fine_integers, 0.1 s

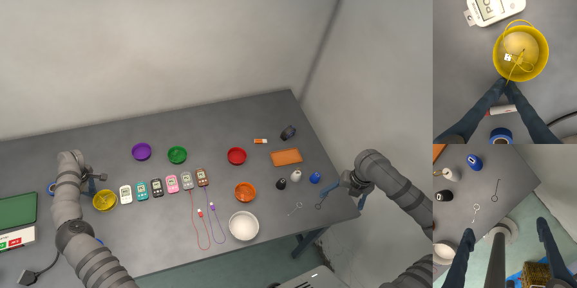R 435 -385 193, 0 0 -100, -42 -91 0, 124. L 620 576 24, -1 0 -100, -94 34 1, 0. Camera 19 162 1227, 56 -9 -83, -10 -99 4
43501,-38508,19265,30645,-6822,-5,12400,61954,57571,2442,17969,-25702,-58,0

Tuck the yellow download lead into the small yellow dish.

43488,-38490,19275,30645,-6821,-1,12400,60434,58047,6242,18352,-25531,-15,0
